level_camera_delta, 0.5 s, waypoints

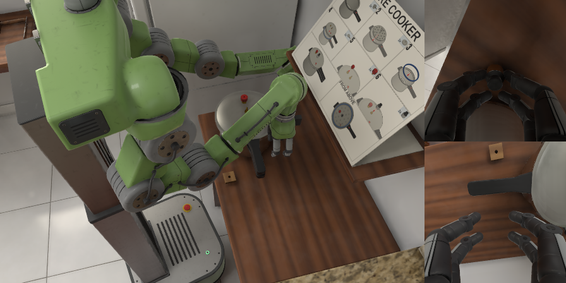R 160 912 614, 0 100 0, -7 0 100, 42, tips 18 -29 147, 18 29 146, -18 29 147, -18 -28 146. L 201 1090 893, -12 99 -12, 73 0 -69, 23, tips 18 19 147, 18 -20 148, -18 -12 146, -18 13 146. Base. Camera 1911, -4 82 57, 100 5 0

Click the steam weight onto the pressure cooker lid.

R500500500500500500501i500501500m500500500r500500500 L499501499500501500483t500472485i500539477m500532481r500469481 B500500500
